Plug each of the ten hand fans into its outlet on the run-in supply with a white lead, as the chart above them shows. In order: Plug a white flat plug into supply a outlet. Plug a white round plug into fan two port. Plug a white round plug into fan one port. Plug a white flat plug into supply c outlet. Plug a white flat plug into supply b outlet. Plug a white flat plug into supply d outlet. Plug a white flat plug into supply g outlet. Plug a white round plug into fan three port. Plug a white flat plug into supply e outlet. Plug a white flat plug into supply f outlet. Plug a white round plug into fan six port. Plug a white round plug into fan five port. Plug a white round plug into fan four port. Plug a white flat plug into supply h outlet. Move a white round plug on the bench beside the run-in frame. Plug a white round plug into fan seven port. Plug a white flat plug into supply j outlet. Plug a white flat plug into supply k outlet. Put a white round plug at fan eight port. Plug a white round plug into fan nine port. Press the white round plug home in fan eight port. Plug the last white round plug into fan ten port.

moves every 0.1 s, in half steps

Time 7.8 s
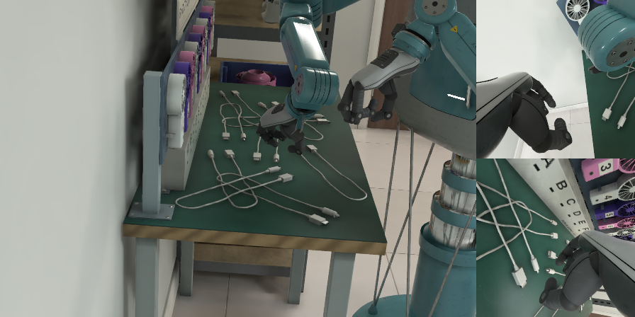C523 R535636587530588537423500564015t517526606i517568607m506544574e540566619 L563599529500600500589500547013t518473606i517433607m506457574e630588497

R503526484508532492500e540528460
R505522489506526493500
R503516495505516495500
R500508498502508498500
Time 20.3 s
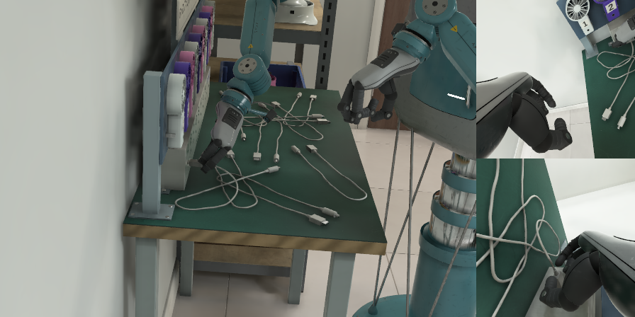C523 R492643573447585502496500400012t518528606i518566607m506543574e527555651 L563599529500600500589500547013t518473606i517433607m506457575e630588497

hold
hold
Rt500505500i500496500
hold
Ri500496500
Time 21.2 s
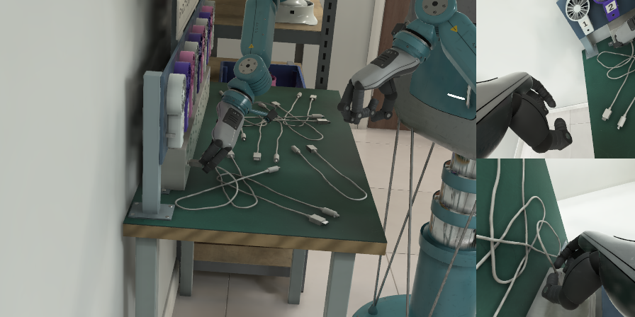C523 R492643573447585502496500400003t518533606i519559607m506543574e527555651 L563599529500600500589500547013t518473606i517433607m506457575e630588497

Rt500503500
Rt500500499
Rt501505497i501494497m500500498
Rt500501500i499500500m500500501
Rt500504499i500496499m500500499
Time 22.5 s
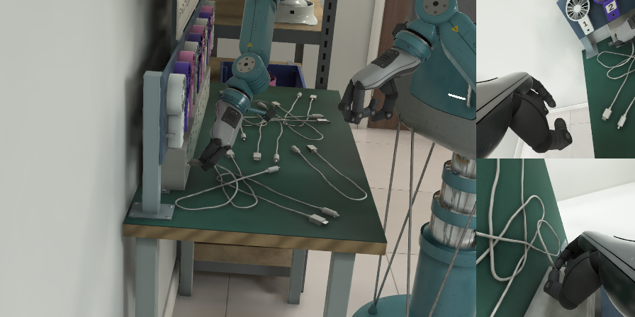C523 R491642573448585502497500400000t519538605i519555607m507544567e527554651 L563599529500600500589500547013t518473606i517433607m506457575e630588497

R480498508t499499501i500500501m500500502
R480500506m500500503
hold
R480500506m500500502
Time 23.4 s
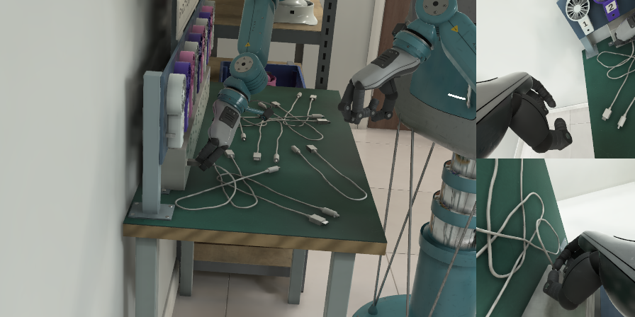C523 R490642574448585502497500400000t519537605i519555607m507544572e527554651 L563599529500600500589500547013t518473606i517433607m506457575e630588497

R493498503t498490501i498511501m500500502
R498498502i498512501
R504496499t498490502i498511501
R513490499t500495500e498488502
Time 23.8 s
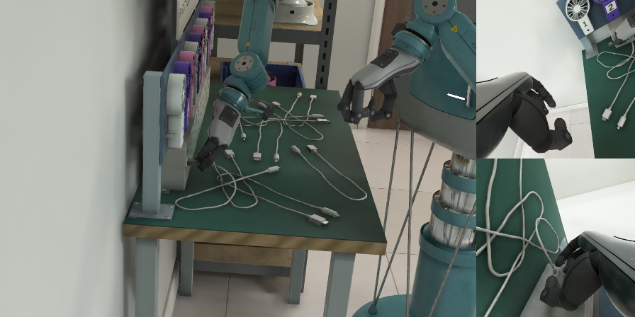C523 R490642574447585502496500400013t517527607i517567608m507543574e527554652 L562599529500600500589500546013t518473606i517433607m506457575e630588497

R525482499500502500500t500498500i500502500e497482505
R535478499e498482510
R539480500500508500500e498490508
R534488503500518500500t500505498i500495498m500500499e500498502
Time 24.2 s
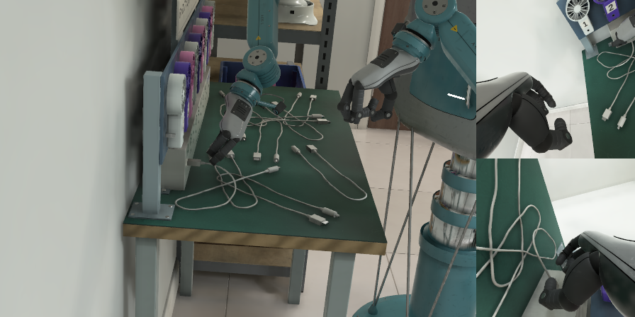C523 R496638574447585503494500400016t517525607i517569608m507544574e527551653 L563599529500600500589500546013t518473606i517433607m506457575e630588497

R527496506500528500500t500502500i500498500m500500501
R521498509500534500500t500504499i500497499m499500500
R518500510500538500500t501508498i501493498m500500497
R516500510500538500500t500499500i500499500m499500500
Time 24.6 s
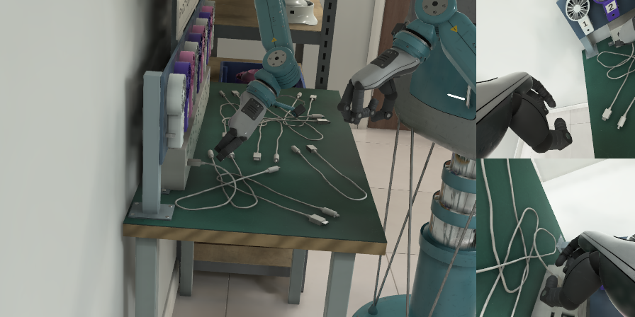C523 R502637576450585516470500405009t517530605i518565607m506543573e527554652 L563599529500600500589500547013t518473606i517433607m506457575e630588497

R518500510500538500500t500503499i501495499m500500499e503508476
R516498512500538500500t500496502i500503502m500500502
R516498510500538500500
R516498512500536500500t500497501i499503501
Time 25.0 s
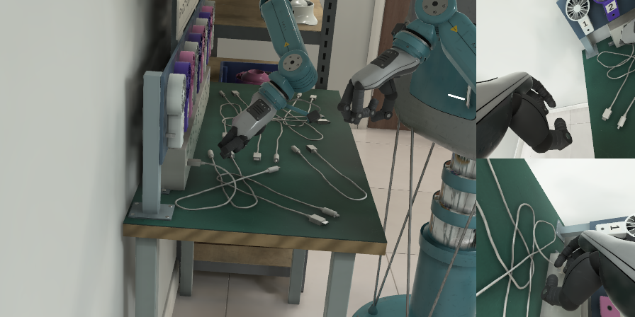C523 R505637579455585527447500415008t518531606i518563607m506543573e528556647 L563599529500600500589500547013t518473606i517433607m506457575e630588497

R516498510500536500500m500500501
R516498510500538500500
R518498510502538500500
R516496512500538500500e508508471
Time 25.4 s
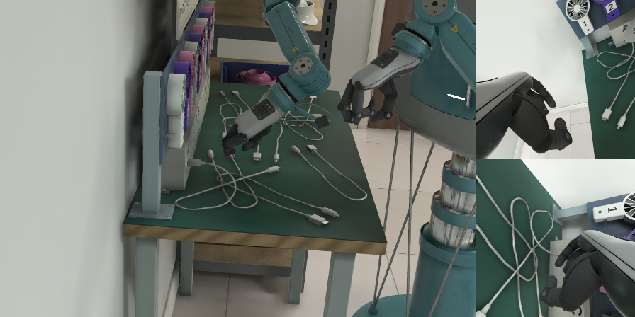C523 R509636582466585540424500435011t518529606i517565608m506543574e530560642 L563599529500600500589500547013t518473606i517433607m506457575e630588497

R516498512500536500500
R516498510500536500500
R516498510500538498500
R516498510500538500500
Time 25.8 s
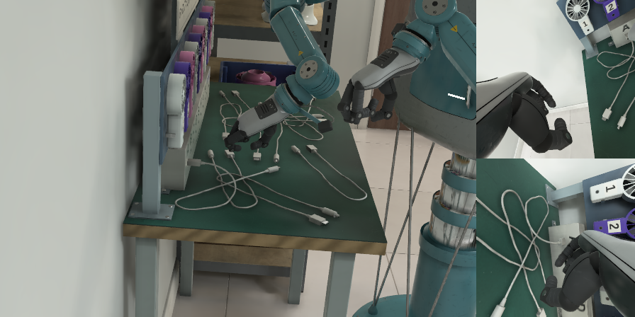C523 R513636584479586547409500459011t518528606i517565608m506543574e532562637 L563599529500600500589500547013t518473606i517433607m506457575e630588497

R516498512502538500500
R516498510502536500500
R516498510500536500500
R516500510500538500500e510510482
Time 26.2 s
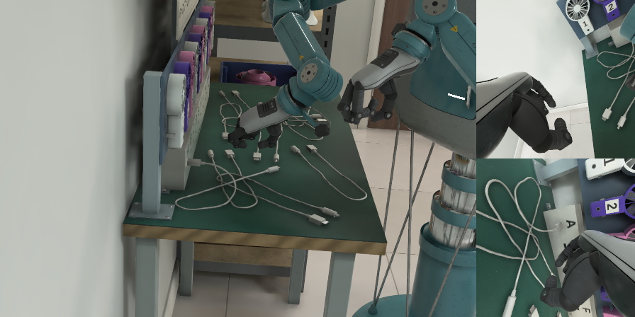C523 R517635587492586551401500485011t518528606i517565608m506543574e534566633 L563599529500600500589500547013t518473606i517433607m506457575e630588497

R518500512500538500500e510508482
R518500510500538500500
R516500512500538500500
R516502512500538500500e507504485
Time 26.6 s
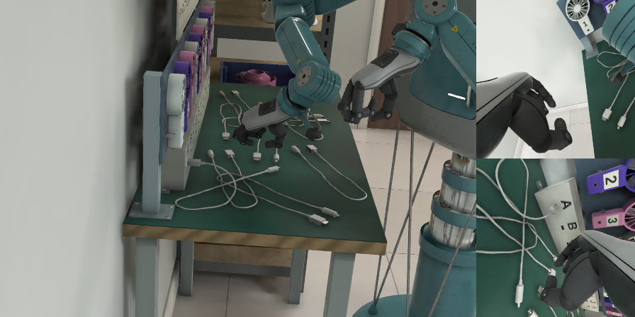C523 R522635589507586551401500514011t518528606i517565608m506543574e536568630 L563599529500600500589500547013t518473606i517433607m506457575e630588497

R516502512500538500500e504492480
R516504510500536500500e502490480
R516506510500536500500e504490482
R514508509500538500500e504490482
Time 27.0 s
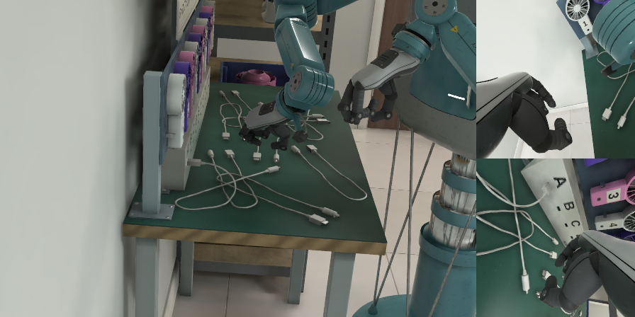C523 R526636592521586547408500540011t518528606i517565608m506543574e537567626 L563599529500600500589500547013t518473606i517433607m506457575e630588497

R512508509500538500500e504490482
R512512509500536500500e505494485
R508514508500536500500e507498487
R507516506500536500500e507504487
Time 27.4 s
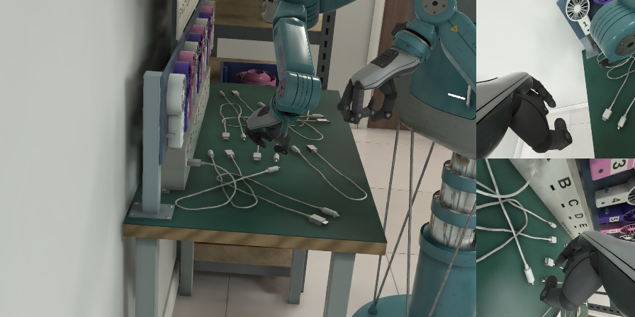C523 R529639593532586540423500564011t518528606i517565608m506543574e538565623 L563599529500600500589500547013t518473606i517433607m506457575e630588497

R507514504500532500500
R504510501500524500500
R502506500500514500500
hold
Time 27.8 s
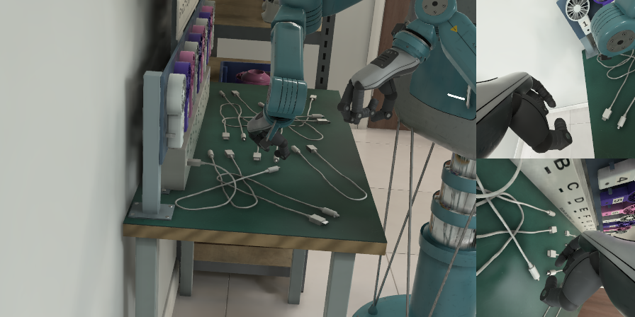C523 R530641593539586533436500577011t518528606i517565608m506543574e539567622 L563599529500600500589500547013t518473606i517433607m506457575e630588497

hold
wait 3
R498500500
hold
hold
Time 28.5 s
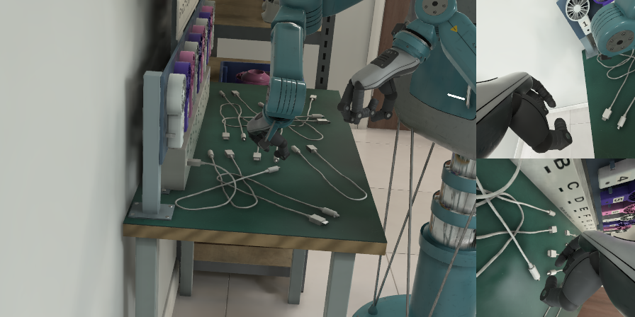C523 R530641593539586533436500577011t518528606i517565608m506543574e540567622 L563599529500600500589500547013t518473606i517433607m506457575e630588497

hold
R500510500
R500524500
R502536502
R502540502
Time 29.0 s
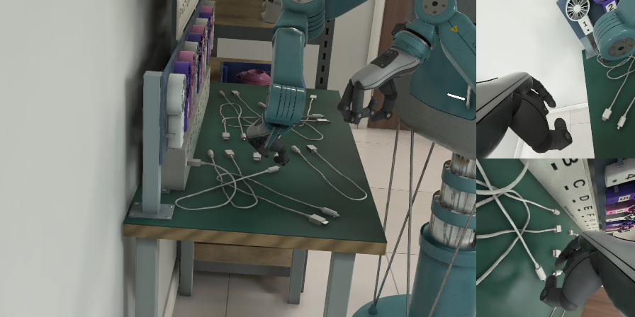C523 R530646594539586533436500577011t518528606i517565608m506543574e541570621 L563599529500600500589500547013t518473606i517433607m506457575e630588497

R500534500
R500526500
R500518500
R500514500
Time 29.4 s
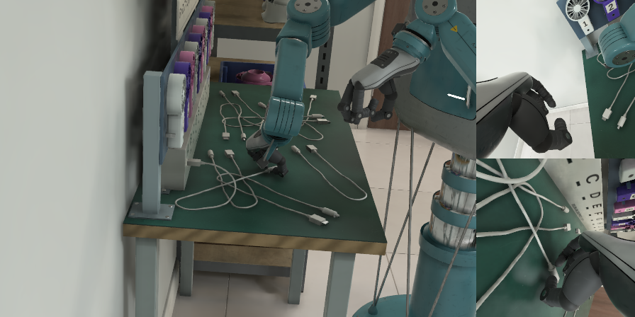C523 R530652594539586533436500577011t518528606i517565608m506543574e544573619 L563599529500600500589500547013t518473606i517433607m506457575e630588497

hold
hold
Ri500501501
R500504500498500498500t500505501i500496501
hold
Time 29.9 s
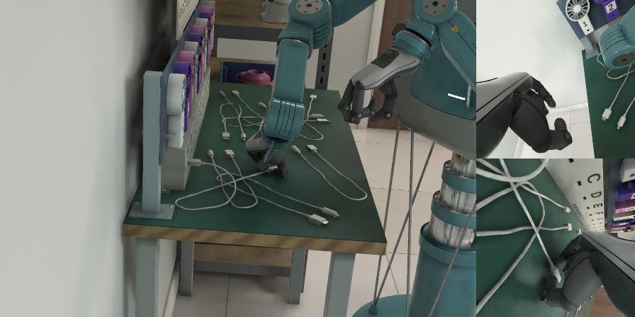C523 R530652594539586533436500577010t517529606i518565607m506543574e544574619 L563599529500600500589500547013t518473606i517433607m506457575e630588497

hold
Rt501502500i501495500
hold
Rt501501500i501495500
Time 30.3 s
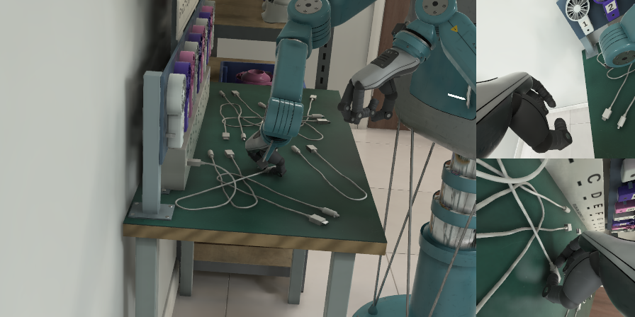C523 R530652594540586533436500577004t517534607i518561607m506543574e544574619 L563599529500600500589500547013t518473606i517433607m506457575e630588497

Rt500502500i500495501
hold
Rt500503500i500496501
Rt501506496i501493496m500500499
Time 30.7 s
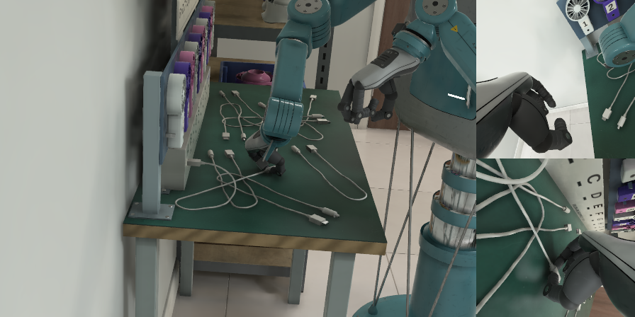C523 R529652594539586533436500577001t517535607i518558608m506543574e544574619 L563599529500600500589500547013t518473606i517433607m506457575e630588497

Rt502514491i503486491m500500497
Rt504520486i505481486
R502498498t503520487i504481487m500500497
R502486498t503521486i504480486m500500497
